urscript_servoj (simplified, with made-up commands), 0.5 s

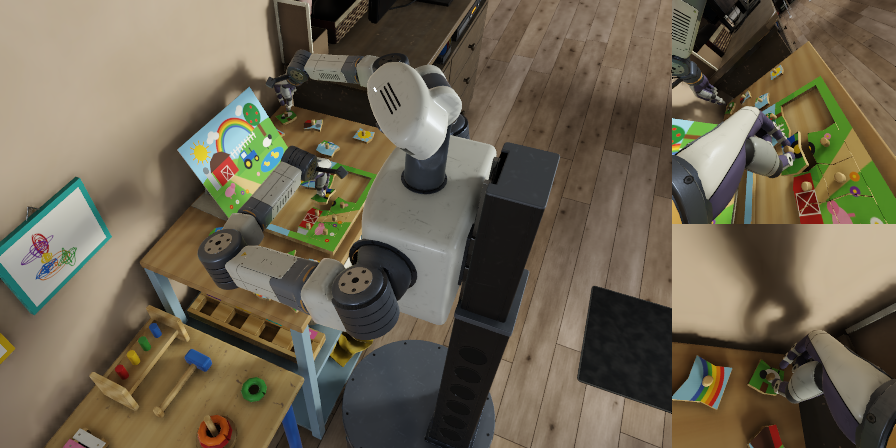R joints 78 52 -91 45 72 -43 33, 701 -582 58, 3 -1 -100, 87 -49 3, 9, tips 15 30 125, 15 64 125, 6 43 74, -10 40 66, -22 39 59. L joints 73 -5 -91 88 64 -52 14, 400 -256 66, 1 -4 -100, -15 99 -4, 1, tips 15 -34 124, 16 -56 125, 7 -45 63, -10 -43 56, -22 -42 51. Torso joints 583. Base. Camera -130 685 1108, 31 -59 -74, -91 -42 -5
right: servoj([1.3632, 0.9162, -1.5827, 0.7939, 1.2512, -0.7450, 0.5781])
right: rq_move(231)
right: set_thumb([0.015, 0.030, 0.125])
right: set_index([0.015, 0.064, 0.125])
right: set_middle([0.006, 0.043, 0.074])
right: set_ring([-0.010, 0.040, 0.066])
right: set_little([-0.022, 0.039, 0.059])
left: servoj([1.2713, -0.0808, -1.5857, 1.5312, 1.1128, -0.8999, 0.2478])
left: rq_move(252)
left: set_thumb([0.015, -0.034, 0.124])
left: set_index([0.016, -0.056, 0.125])
left: set_middle([0.007, -0.045, 0.063])
left: set_ring([-0.010, -0.043, 0.056])
left: set_little([-0.022, -0.042, 0.051])
set_torso([0.583])
set_base([0.000, 0.000, 0.0000])

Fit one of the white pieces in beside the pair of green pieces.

right: servoj([1.3620, 0.9019, -1.5868, 0.7729, 1.2375, -0.7422, 0.5906])
right: rq_move(230)
right: set_thumb([0.015, 0.029, 0.124])
right: set_index([0.015, 0.064, 0.126])
right: set_little([-0.021, 0.039, 0.059])
left: servoj([1.2442, -0.0979, -1.6030, 1.4789, 1.1622, -0.8638, 0.1289])
left: rq_move(255)
left: set_thumb([0.016, -0.045, 0.120])
left: set_index([0.018, -0.047, 0.121])
left: set_little([-0.021, -0.041, 0.052])
set_base([0.000, 0.000, -0.0001])
